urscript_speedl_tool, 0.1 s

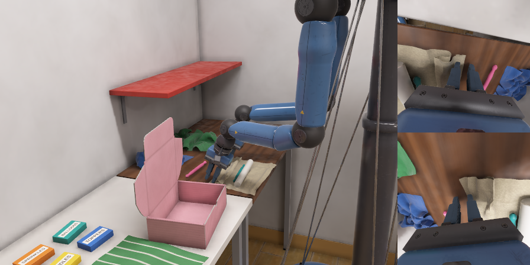R 91 622 1546, -34 93 16, 84 38 -39, 19. L 19 622 1349, -34 93 16, -84 -38 39, 19. Base. Camera 642, -1 31 95, 100 5 0

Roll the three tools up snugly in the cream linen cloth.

speedl(in_tool([0.009, -0.025, 0.011, 0.00, 0.00, 0.00]), a=5) # right
rq_move(201) # right
speedl(in_tool([0.000, 0.026, 0.016, 0.00, 0.00, 0.00]), a=5) # left
rq_move(202) # left
set_base([0.000, 0.000, 0.00])
